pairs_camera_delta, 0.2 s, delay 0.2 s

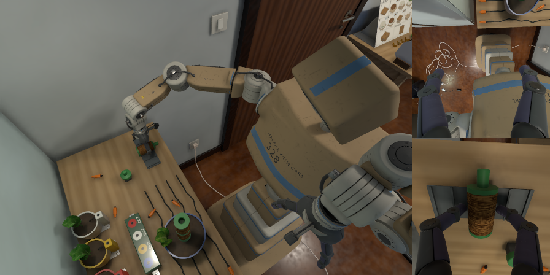R -297 49 1133, -4 57 82, 51 72 -47, 51, tips 0 -34 146, 0 33 146. L 208 216 524, -3 57 82, -52 -71 47, 126, tips 0 75 146, 0 -74 147. Base. Camera 1003, 4 -57 -82

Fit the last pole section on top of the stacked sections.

R: position x=+0 y=+1 z=+1 rotation rx=+0.0 ry=-0.1 rz=+0.1 grip=-10 thumb thumb_x=+0 thumb_y=+6 thumb_z=+0 index index_x=+0 index_y=-5 index_z=+0 | L: position x=+0 y=+0 z=+0 rotation rx=+0.0 ry=-0.1 rz=+0.0 | base forward=+0 left=+0 turn_left=+0.0
